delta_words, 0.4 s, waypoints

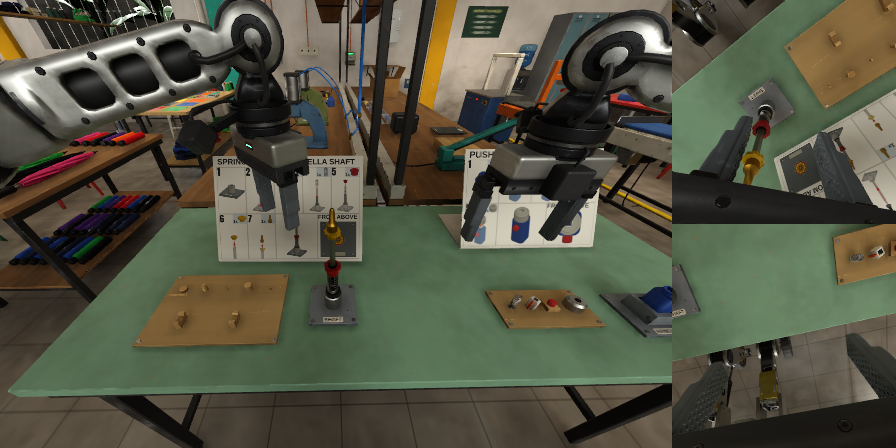R 254 213 270, 0 100 0, 100 0 2, 110. L -88 200 303, 0 100 0, -68 0 73, 58. Base. Camera 501, 0 59 80, 100 0 0

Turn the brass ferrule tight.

R away 1 L left 38 up 1 near 21 tipaway 0 B500500500
